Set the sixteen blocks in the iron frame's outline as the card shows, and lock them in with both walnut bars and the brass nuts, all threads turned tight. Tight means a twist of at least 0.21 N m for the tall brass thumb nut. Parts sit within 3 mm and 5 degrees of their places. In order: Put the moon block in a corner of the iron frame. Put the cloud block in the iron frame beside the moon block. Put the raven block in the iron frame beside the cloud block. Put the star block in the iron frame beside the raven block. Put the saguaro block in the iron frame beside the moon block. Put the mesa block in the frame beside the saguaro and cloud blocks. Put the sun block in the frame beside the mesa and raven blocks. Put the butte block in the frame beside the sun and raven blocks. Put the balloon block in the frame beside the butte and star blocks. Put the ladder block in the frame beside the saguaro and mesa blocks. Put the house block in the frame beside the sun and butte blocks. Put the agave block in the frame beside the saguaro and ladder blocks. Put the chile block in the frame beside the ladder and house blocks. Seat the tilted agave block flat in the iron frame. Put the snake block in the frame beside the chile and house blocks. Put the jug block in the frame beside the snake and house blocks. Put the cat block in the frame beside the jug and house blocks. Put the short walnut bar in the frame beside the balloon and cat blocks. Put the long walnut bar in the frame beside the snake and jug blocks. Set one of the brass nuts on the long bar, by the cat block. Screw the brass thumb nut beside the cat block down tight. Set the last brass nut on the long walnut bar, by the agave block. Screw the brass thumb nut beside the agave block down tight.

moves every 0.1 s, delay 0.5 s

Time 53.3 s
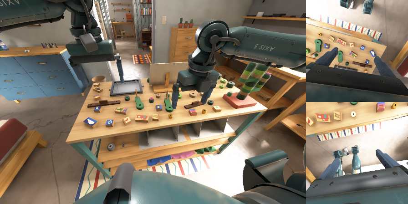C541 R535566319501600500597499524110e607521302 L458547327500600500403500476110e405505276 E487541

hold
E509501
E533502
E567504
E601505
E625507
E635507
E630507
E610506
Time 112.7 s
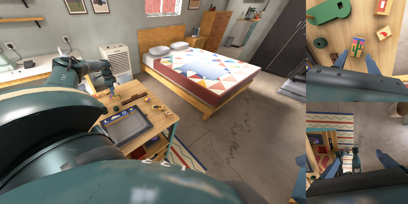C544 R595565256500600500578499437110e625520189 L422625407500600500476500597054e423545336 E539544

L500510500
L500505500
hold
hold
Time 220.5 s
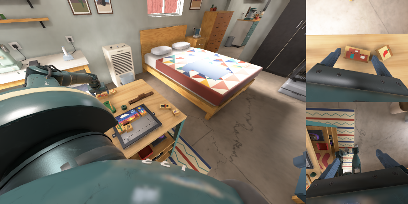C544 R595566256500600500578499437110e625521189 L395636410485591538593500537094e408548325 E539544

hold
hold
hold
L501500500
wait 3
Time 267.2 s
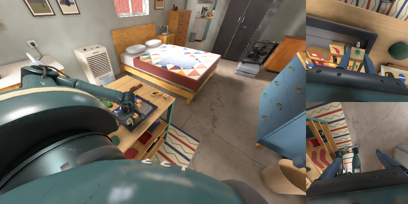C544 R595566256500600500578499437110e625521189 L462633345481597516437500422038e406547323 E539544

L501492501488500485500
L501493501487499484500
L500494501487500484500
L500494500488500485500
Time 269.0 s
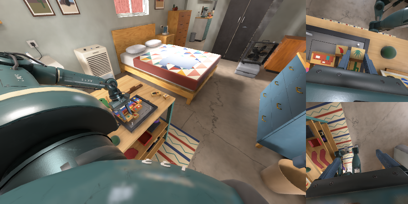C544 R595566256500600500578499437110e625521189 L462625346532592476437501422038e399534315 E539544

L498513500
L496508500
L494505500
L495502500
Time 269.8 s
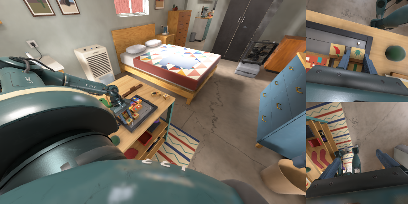C544 R595566256500600500578499437110e625521189 L461635345532592476438501422038e401538318 E539544

L499500500500500500505
hold
hold
L501496499
L501491499
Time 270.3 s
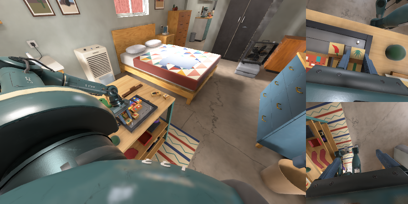C544 R595566256500600500578499437110e625521189 L461635345532592476438501422038e401538318 E539544

L501485500
L501481500
L502480501
L504482503501501501510
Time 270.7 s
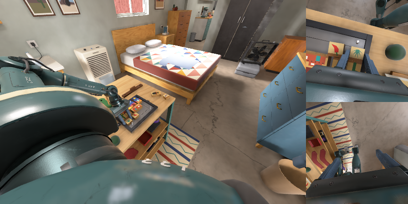C544 R595566256500600500578499437110e625521189 L460635345532592476438501422043e401538318 E539544

L512487509502502502500
L522492516504504503500
L533497525507506505500
L541501531508508507500
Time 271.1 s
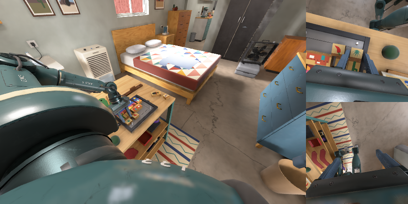C544 R595566256500600500578499437110e625521189 L461629345532592476438501422043e400535316 E539544

L546503535509508508500
L548504537510508509500e546536532
L548503537510509509500
L547502536509509509500
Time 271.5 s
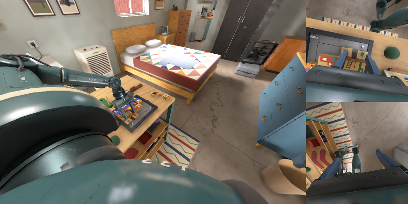C544 R595566256500600500578499437110e625521189 L466624349529593478435502424053e401536317 E539544

L542503532508508508500
L537503528507507507500
L526502520505505505500
L516501513503503503500
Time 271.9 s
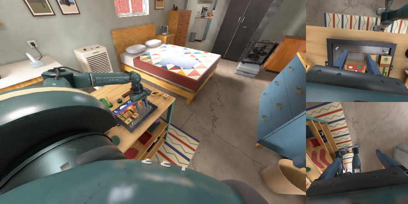C544 R595566256500600500578499437110e625521189 L487625365514598489425503433053e415552329 E539544

L506501506
L502501502501501500500
hold
hold
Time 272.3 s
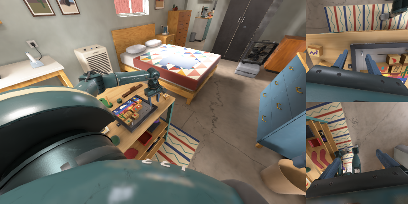C544 R595566256500600500578499437110e625521189 L504626378502600498418501442053e438561339 E539544

B502500500
B509500500
L500500500 B523500501
B539500502
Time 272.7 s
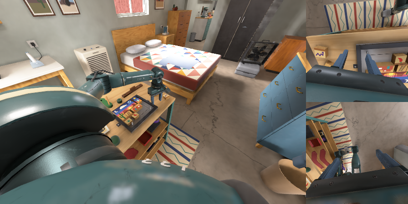C544 R595566256500600500578499437110e625521189 L507626381500600500417500444053e444561340 E539544

B551501502
B556501502
B555500502
B549500502
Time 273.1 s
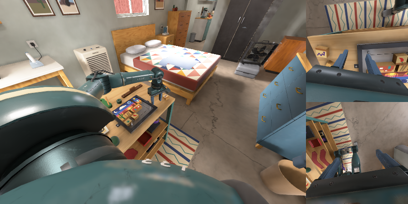C543 R595566256501600500578499437110e624521188 L507626381500600500417501444053e443562340 E540544

B537500501
B521500501
hold
hold
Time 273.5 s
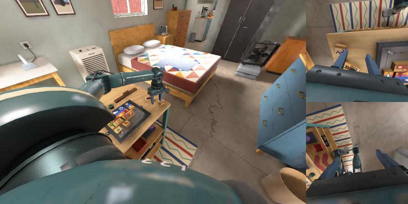C544 R595566256500600500578499437110e623521186 L506626380500600500417500444053e442561338 E539544

hold
hold
hold
hold
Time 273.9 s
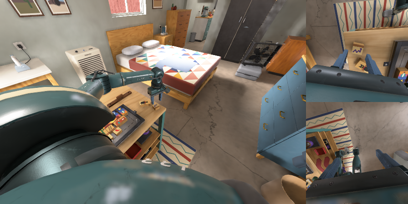C544 R594567256500600499578499437110e624521188 L506626380500600500417500444053e443561339 E539544

hold
L500508502500499500500
L500517503500497500500
L500524502
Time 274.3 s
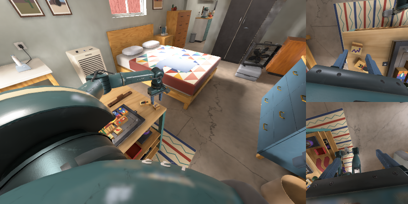C544 R595566256500600499578499437110e625521189 L506626380500600500417500444053e443561340 E539544

L500526501
L500524500
L500518500
L500511500
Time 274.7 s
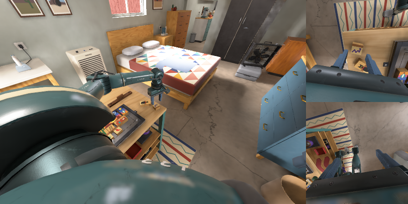C544 R595566256500600500578499437110e625521189 L507627381500600500417500444053e444562340 E539544

L500506500
hold
hold
L500500500
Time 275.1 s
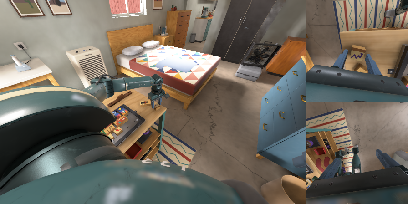C544 R595566256500600500578499437110e625521189 L507638381500600500419500442053e446566339 E539544

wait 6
L499500500500500500476
hold
L500500499
hold
L500500500
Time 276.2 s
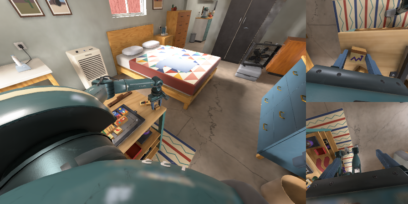C544 R595566256500600500578499437110e625521189 L507640381500600500419500442053e447567339 E539544

hold
L500497500
L500493500
L501485500
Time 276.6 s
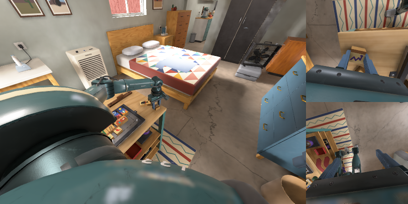C544 R595566256500600500578499437110e625521189 L506640381500600500419500442039e447567339 E539544

L500477500
L499473500500499500500
L499472499
L496475498499493500500
L490480496499485500500
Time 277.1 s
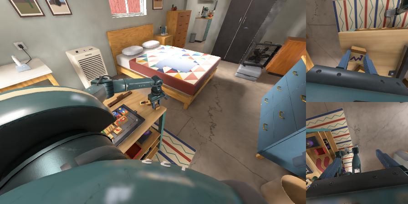C544 R595566256500600500578499437110e625521189 L506639381500600500419500442039e446566339 E539544

L481486492500475500500
L474490488500464500500
L470493485499457500500
L468494483499454501500
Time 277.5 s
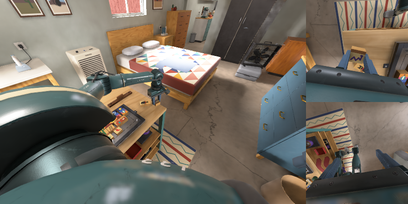C544 R595566256500600500578499437110e625521189 L506627381500600500420501440039e444562340 E539544

L468495481499452501500
L470494481499451500500
L471495480499452500500
L472495479499452500500
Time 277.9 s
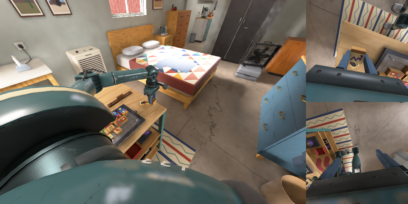C544 R595566256500600500578499437110e625521189 L497621377501600501451501413039e435559338 E539544

L473497478499451500500
L474499478499451501500
L475502477499452501500
L477505476500452500500
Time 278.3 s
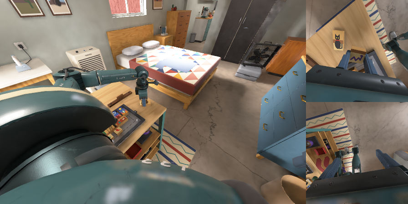C544 R595566256500600500578499437110e625521189 L484619369501600500519500402039e421555333 E539544

L478506476500451500500
L479506475499452500500
L480507474499452500500
L481507474499451501500
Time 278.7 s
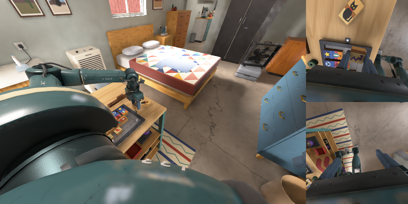C544 R595566256500600500578499437110e625521189 L473618360500600500578500438039e410547326 E539544

L483507475499453501500
L485507477500457500500e493488488
L488508480500465500500
L492508486499475500500
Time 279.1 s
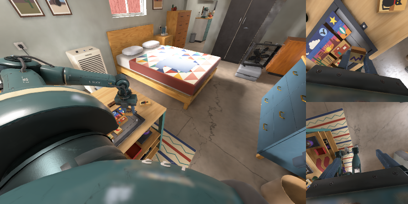C544 R595566256500600500578499437110e625521189 L464621349501600500600499504039e402538319 E539544

L496508492499485501500
L499506497500493500500
L500504499500498500500
hold
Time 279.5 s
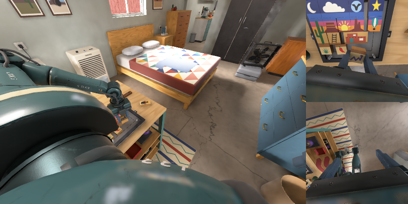C544 R595566256500600500578499437110e625521189 L457623340500600500581500559039e398531313 E539544

L500500500
hold
hold
hold
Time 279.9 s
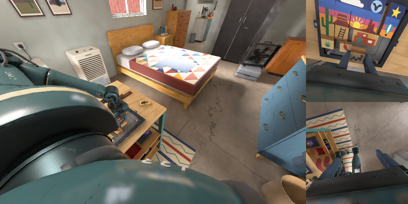C544 R595566256500600500578499437110e625521189 L455627336500600500563500577039e397530312 E539544

L505506505
L508512509
L506517507
L502519503
L500517500
L499512499
L495506495
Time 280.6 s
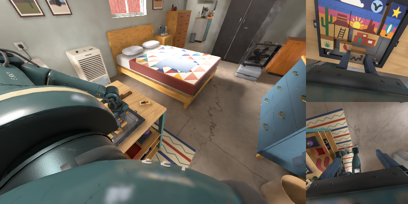C544 R595566256500600500578499437110e625521189 L455627336500600500563500577039e398531313 E539544

L490503491
L489502492
L492503497
L495502500
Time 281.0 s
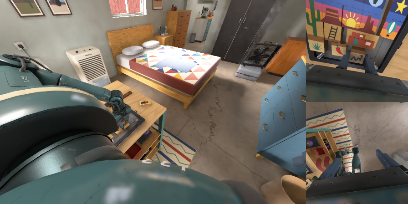C544 R595566256500600500578499437110e625521189 L458635338500600500563500577039e400537317 E539544

hold
hold
L499501501500500501510
L500500500500500500505
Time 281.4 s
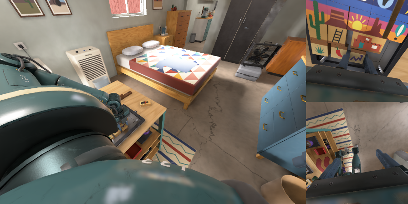C544 R595566256500600500578499437110e625521189 L454637335500600500563500577039e400535316 E539544

L500496500
L500491500
L501485501
L501481500
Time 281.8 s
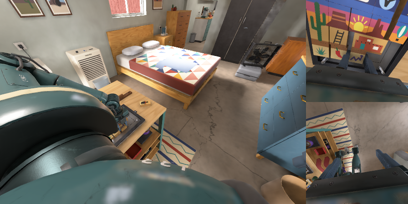C544 R595567256500600500578500437110e625521189 L454637335500600500564500577039e399534316 E539544

L500480500500501500500
L501482500500503500510
L503487501500509500500
L506491502500517500500
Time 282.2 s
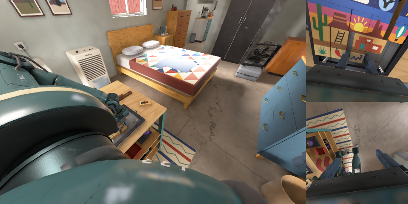C544 R595566256500600500578499437110e625521189 L454636335500600500564500577044e399533315 E539544

L509495503500527500500
L511499503500534500500
L511501503501535500500
L511502503501532500500
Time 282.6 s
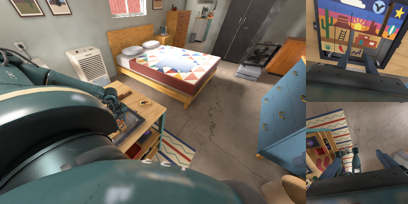C544 R595566256500600500578499437110e625521189 L454628335500600500565500576046e397529312 E539544

L508501502500524500500
L505501501500515500500
L502500501500507500500
hold
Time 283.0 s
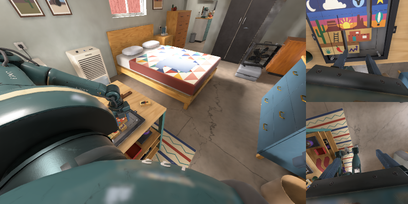C544 R595566256500600500578499437110e625521189 L457625336500600500588500548054e398530313 E539544

L500500500
hold
B499500500
B495500500
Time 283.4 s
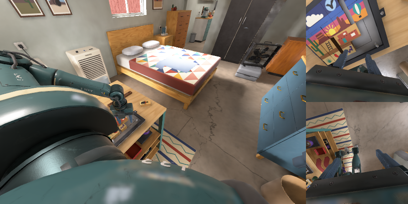C544 R595566256500600500578499437110e625521189 L461626337500600500599500514054e399533315 E539544

B487500500
B477500500
B468500500
B460500500
B452500501
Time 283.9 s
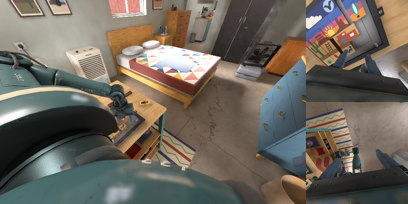C544 R595566256500600500578499437110e625521189 L461626337500600500599500512054e399534316 E539544

B446500501
B440500500
B435500500
B432500500
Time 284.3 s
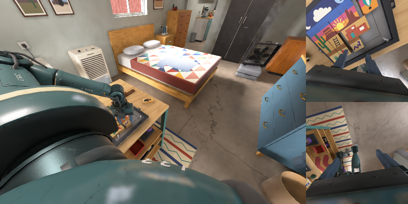C544 R595566256500600499578499437110e626521190 L461626337500600500599500512054e401534317 E539544

B430500501
B429500501
B429501501
B431501500
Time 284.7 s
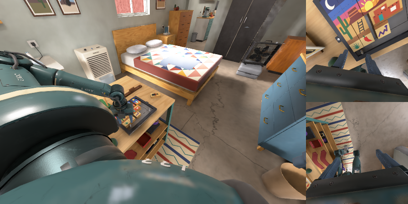C544 R595566256500600499578499437110e625521189 L461626337500600500599500512054e399534316 E539544

B434500500
B439500500
B444500501
B450500501
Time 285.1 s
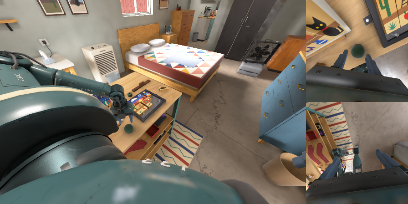C544 R595566256500600500578499437110e627521192 L461626337500600500599500512054e402534319 E539544

B458500500
B466500500
B474500500
B483500500
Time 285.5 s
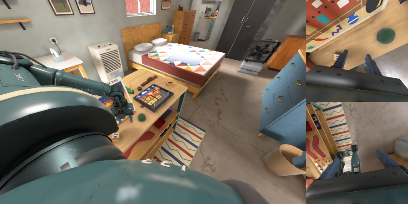C544 R595566256500600500578499437110e625521189 L461626337500600500599500512054e400534316 E539544

hold
hold
hold
hold
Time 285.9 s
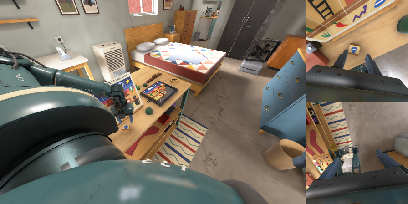C543 R595566256500600500578499437110e625521189 L461626337500600500599500512054e400534316 E539544

hold
hold
hold
L500508501
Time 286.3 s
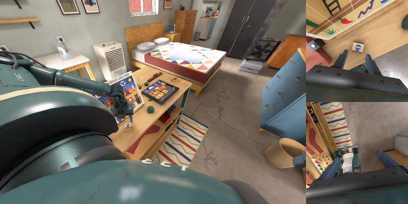C544 R595566256500600500578499437110e624521188 L461626337500600500599500512054e399533315 E539544

L501516501500501500500
L501523500
L500525500
L499523500
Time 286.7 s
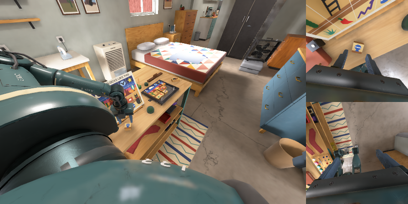C544 R595566256500600500578499437110e625521189 L461626337500600500599500512054e399534316 E539544

L500518500
L500511500
L500506500
hold
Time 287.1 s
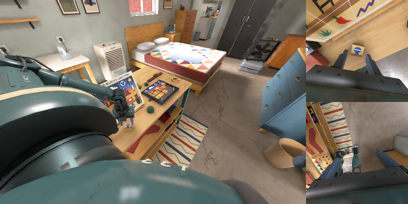C544 R595566256500600500578499437110e625521189 L461633337500600500599500511054e401537318 E539544

hold
hold
hold
hold
